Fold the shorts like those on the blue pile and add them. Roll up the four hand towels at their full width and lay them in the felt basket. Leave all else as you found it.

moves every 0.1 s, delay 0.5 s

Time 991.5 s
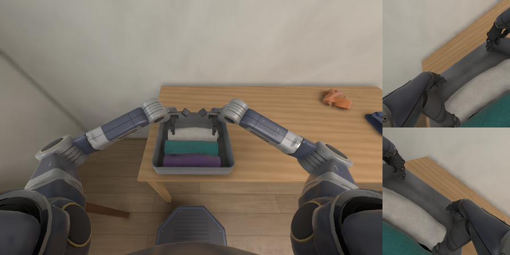C551 R527626356491600500497500600091t515494624i521600625m504600625r487600621l472597606e599592291 L478626357509600499493500400090t515504625i521400626m504399625r487400621l472399604e402589296 E500552

hold
hold
B501497500
B501491500
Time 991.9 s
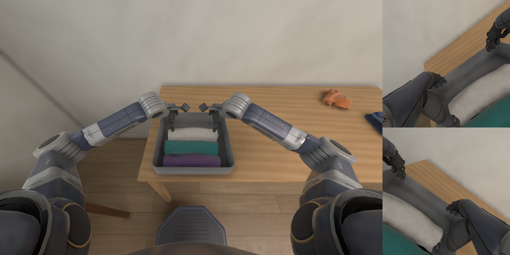C551 R527620356491600501497499600091t515494624i521600625m504600625r487600621l472597606e600588293 L478620357509600500493501400090t515506624i521401626m504400625r487400621l472401605e402587298 E500552

B502486500
B503481500
B503476500
B503471500
B504467500
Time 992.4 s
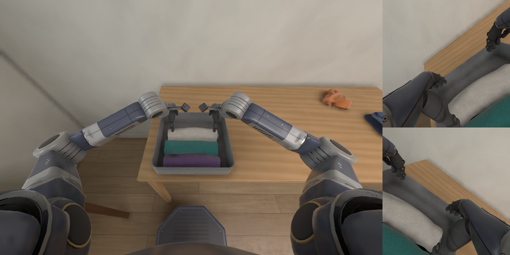C551 R527620356491600501497499600091t515494624i521600625m504600625r487600621l472597606e600588293 L478620357509600500493501400090t515506625i521401626m504400625r487400621l472401605e402587298 E500552

B505463499
B506459499
B507455500
B507451500
